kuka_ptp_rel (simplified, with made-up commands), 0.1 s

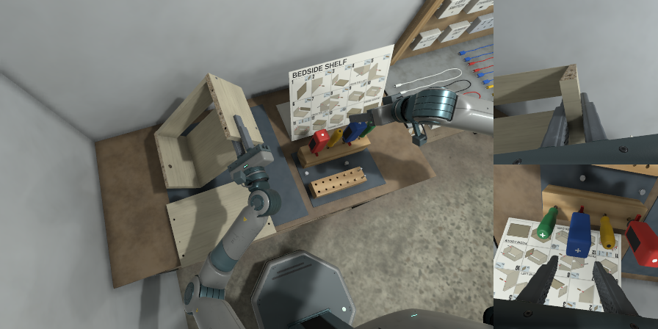R joints 74 53 -71 120 59 -88 64, 642 -274 1111, 48 0 -88, 0 100 0, 61. L joints 28 21 -41 121 -30 -64 -85, 722 139 1163, 100 1 -2, 2 -73 68, 18. Torso joints 840. Base. Camera 354 225 1810, 33 -11 -94, -32 -95 0

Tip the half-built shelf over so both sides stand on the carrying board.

L: PTP_REL {A1 -0.03, A2 -1.40, A3 -2.17, A4 -2.13, A5 -2.92, A6 0.05, A7 -1.35}
L: GRIP(0.0)
